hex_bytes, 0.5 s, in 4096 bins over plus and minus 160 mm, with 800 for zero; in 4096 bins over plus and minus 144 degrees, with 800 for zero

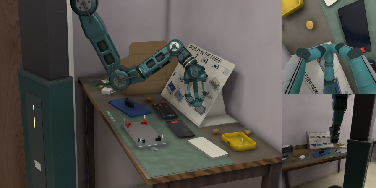R 245 615 1615, 15 97 -18, -81 22 54, 0, tips 0 -6 152, 6 4 152, -7 4 152. Base. Camera 731, 1 34 94, 100 -2 0

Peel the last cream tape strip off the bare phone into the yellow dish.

96021397E85380E89BFFF80080080080B80C80C8017F37FF800800800
